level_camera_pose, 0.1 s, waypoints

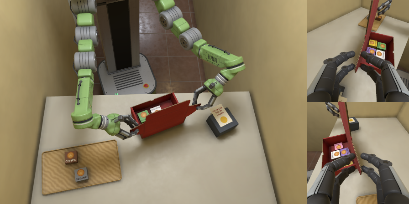R -39 1087 388, 78 62 7, 9 0 -100, 12, tips 18 -13 147, 18 14 147, -18 14 147, -18 -15 147. L 266 1087 515, -59 62 -52, -66 0 75, 13, tips 18 14 147, 18 -14 147, -18 -14 147, -18 15 147. Base. Camera 1288, 4 90 43, 100 -5 0
R490772347578562507509500400012t500500500i500500500m500500500r500500500 L567772379441562448434500575013t500500500i500500500m500500500r500500500 B500500500

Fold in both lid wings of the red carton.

R492773348578562507509500400006t500504500i500496500m500496500r500504500 L565773378441562448434500575006t500496500i500504500m500504500r500496500
